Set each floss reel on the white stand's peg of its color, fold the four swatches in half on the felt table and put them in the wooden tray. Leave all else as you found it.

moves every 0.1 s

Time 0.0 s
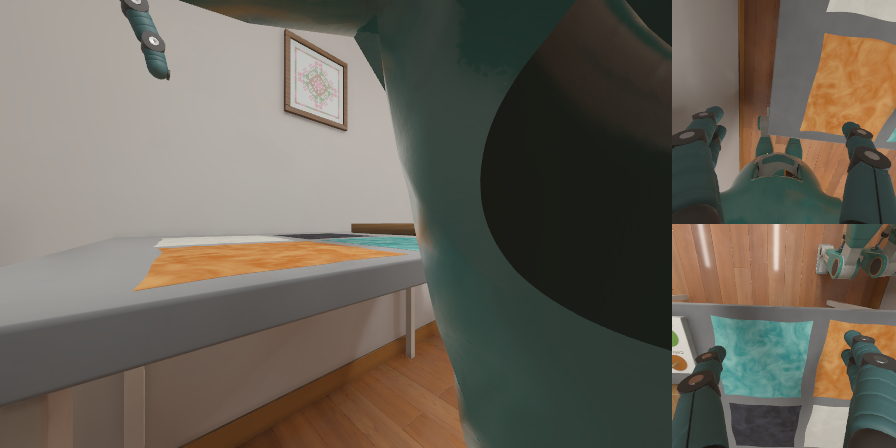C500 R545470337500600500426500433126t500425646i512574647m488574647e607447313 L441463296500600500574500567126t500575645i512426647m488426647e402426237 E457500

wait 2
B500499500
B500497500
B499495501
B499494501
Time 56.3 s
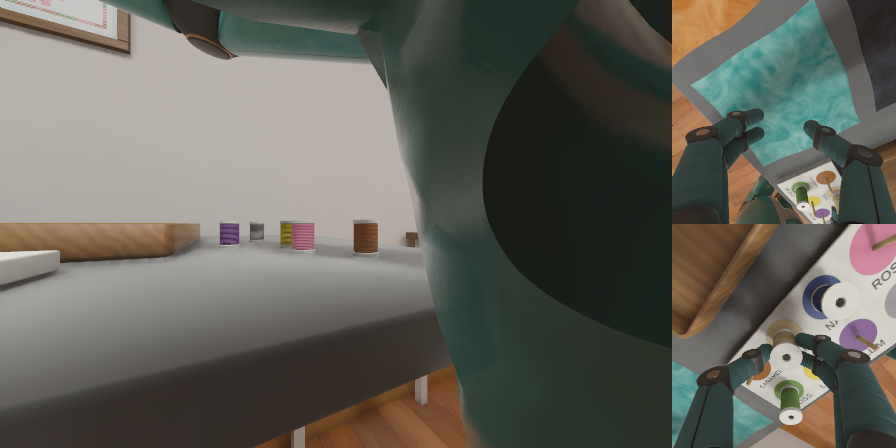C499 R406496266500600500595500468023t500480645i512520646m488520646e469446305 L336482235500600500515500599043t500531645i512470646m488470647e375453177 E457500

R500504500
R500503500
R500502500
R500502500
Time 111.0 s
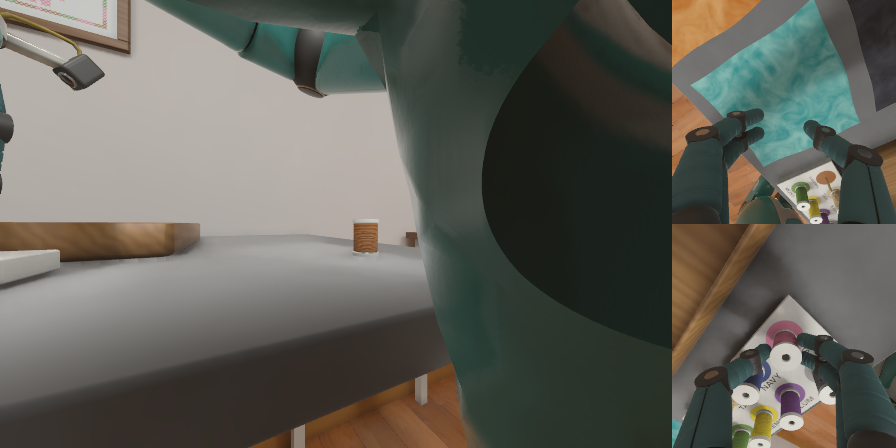C499 R437497281500600500595500467028t500477645i512522646m488523646e493442331 L336482235500600500515500599043t500531645i512470646m488470647e375453177 E457500

Rt500493500i500507500m500506500
hold
hold
hold
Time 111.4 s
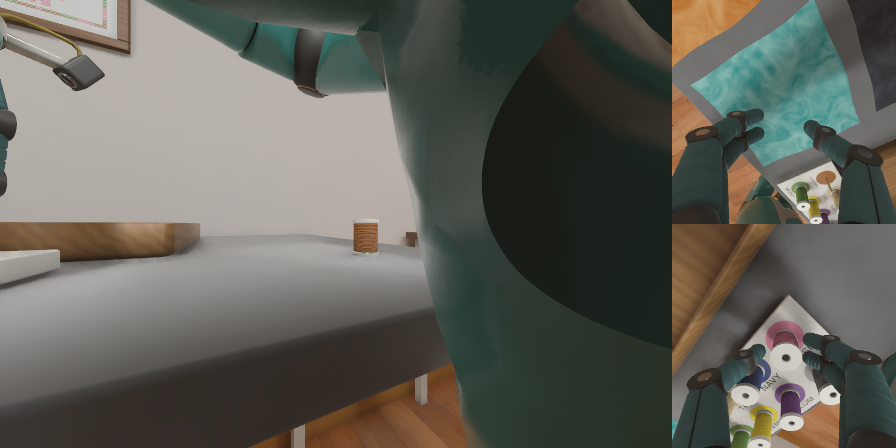C499 R437497281500600500595500467041t500471645i512529646m488528646e493442330 L336482235500600500515500599043t500531645i512470646m488470647e375453177 E457500

Rt500499500
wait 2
R500494500t500495500i500505500m500505500
R500487500
R500478500
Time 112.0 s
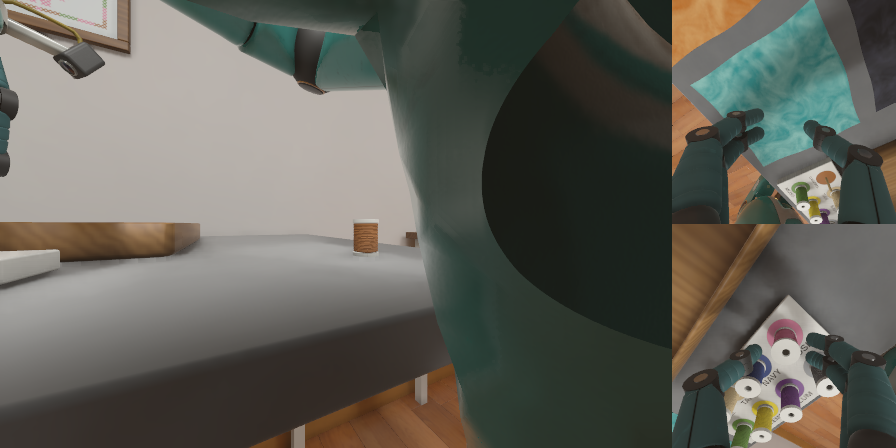C499 R437494281500600500594500467050t500466645i512533646m488532646e493441330 L336482235500600500515500599043t500531645i512470646m488470647e375453177 E457500

R502473501
R513474507
R525478513
R536488519e535494517
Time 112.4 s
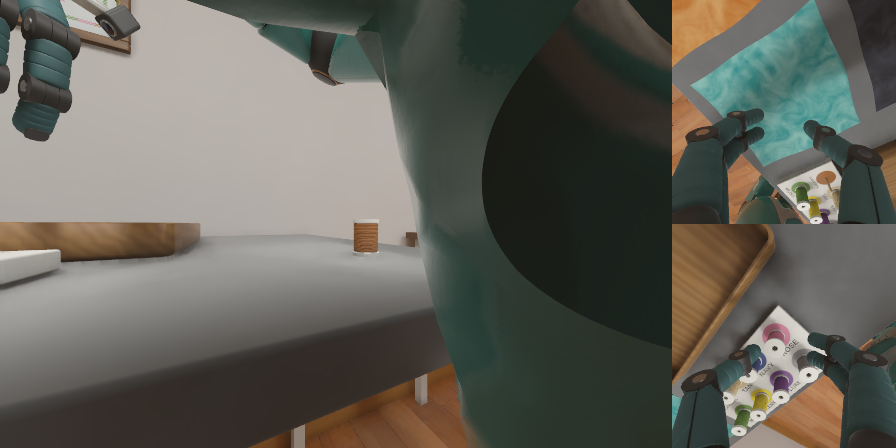C499 R445483285499600500595501467051t500465645i512534646m488533646e500436332 L336482235500600500515500599043t500531645i512470646m488470647e375453177 E457500

R542497522e542499521
R544501524e545503521
R544502524e547506519
R544502523e547507515
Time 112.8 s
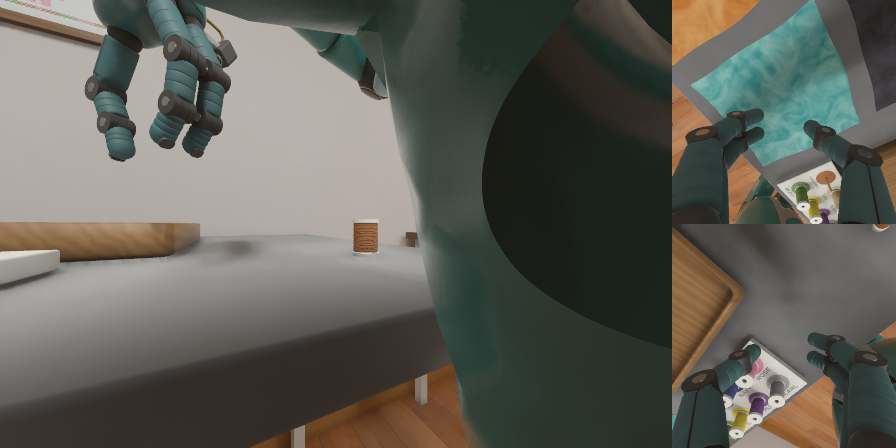C499 R464484295499600500595501467051t500465645i512534646m488533646e519437340 L336482235500600500515500599043t500531645i512470646m488470647e375453177 E457500

R544502523500499499500e550508512
R545502523e553509509
R544502523499500499500e554510505
R544501523
